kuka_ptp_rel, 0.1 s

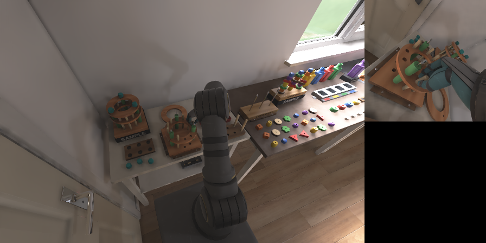R joints 8 44 -27 89 57 80 -137, 473 -98 123, 2 5 -100, 17 98 5, 4, tips 12 31 104, 20 47 105, 5 48 105. Torso joints 576. Base. Camera 12 132 744, 61 -22 -76, -34 -94 0

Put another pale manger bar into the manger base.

GRIP(4.6)
SET_thumb({thumb_x 0.0, thumb_y -3.2, thumb_z 0.1})
SET_index({index_x 0.0, index_y 2.1, index_z 0.1})
SET_middle({middle_x 0.0, middle_y 2.0, middle_z 0.0})
